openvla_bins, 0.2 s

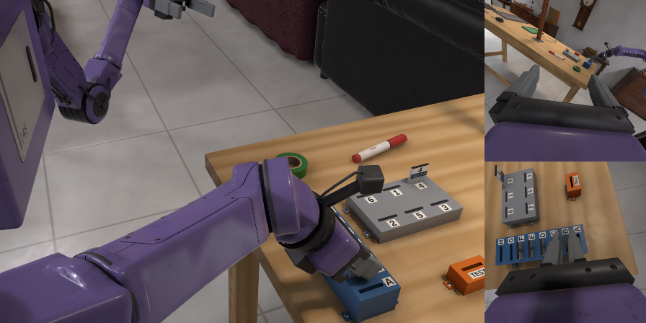R 158 129 643, 64 44 63, 37 54 -75, 16. L -110 -344 1130, 73 45 -50, -65 24 -72, 94. Camera 547, 1 -81 -58

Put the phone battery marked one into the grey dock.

128 128 129 128 128 128 44 128 128 128 128 128 128 255
